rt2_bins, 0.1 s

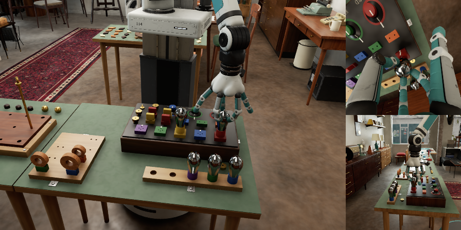R 482 378 168, 1 1 -100, 96 28 1, 38, tips 0 -27 145, 96 -31 143, 16 22 147, -16 22 146, -89 -29 145. Base. Camera 1265 424 633, -82 -23 -53, -29 96 3

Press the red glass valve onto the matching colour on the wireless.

0 128 128 128 128 128 126 193 128 127 128 128 128 128 128 128 128 127 129 128 128 128 128 128 128 128
